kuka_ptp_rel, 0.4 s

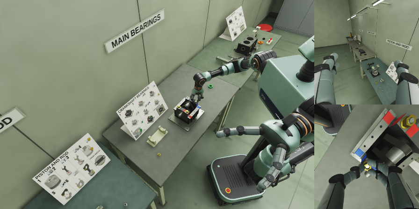R joints -13 47 109 46 -90 20, 363 -420 174, 0 0 -100, 99 -12 0, 4, tips 0 -12 145, 12 10 145, -12 9 145. L joints 77 15 118 1 -115 90, 555 350 879, 95 25 -17, 25 -97 -6, 126, tips 0 75 145, 12 -74 147, -12 -74 147. Torso joints 919. Base. Camera 756 507 1315, -5 -64 -77, -99 16 -7

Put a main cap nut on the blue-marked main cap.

R: PTP_REL {A1 0.23, A2 -0.31, A3 -0.12, A4 -0.33, A5 -0.33, A6 48.51}
R: GRIP(0.0)
L: PTP_REL {A1 0.04, A2 -0.11, A3 0.06, A4 -0.12, A5 -0.08, A6 -0.08}
